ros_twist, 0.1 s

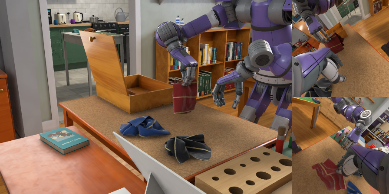R 488 -24 943, 0 0 -100, -15 99 0, 0, tips 14 37 125, 21 49 125, 2 48 125, -13 47 122. L 456 161 899, 0 0 -100, -18 98 0, 31, tips 15 -24 125, 21 -70 125, 4 -70 125, -13 -70 122. Base. Camera 1264 825 1239, -53 -79 -30, -83 56 -1

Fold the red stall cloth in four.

right_twist: {linear: {x: 0.000, y: 0.020, z: -0.005}, angular: {x: 0.00, y: 0.00, z: 0.00}}
right_gripper: {position: 0.000}
right_thumb: {thumb_x: 0.000, thumb_y: 0.000, thumb_z: 0.000}
right_index: {index_x: 0.000, index_y: 0.000, index_z: 0.000}
right_middle: {middle_x: 0.000, middle_y: 0.000, middle_z: 0.000}
right_ring: {ring_x: 0.000, ring_y: 0.000, ring_z: 0.000}
left_twist: {linear: {x: 0.000, y: 0.000, z: 0.000}, angular: {x: 0.00, y: 0.00, z: 0.00}}
left_gripper: {position: 0.032}
left_thumb: {thumb_x: 0.000, thumb_y: 0.000, thumb_z: 0.000}
left_index: {index_x: 0.000, index_y: 0.000, index_z: 0.000}
left_middle: {middle_x: 0.000, middle_y: 0.000, middle_z: 0.000}
left_ring: {ring_x: 0.000, ring_y: 0.000, ring_z: 0.000}
cmd_vel: {linear: {x: 0.000, y: 0.000}, angular: {z: 0.00}}
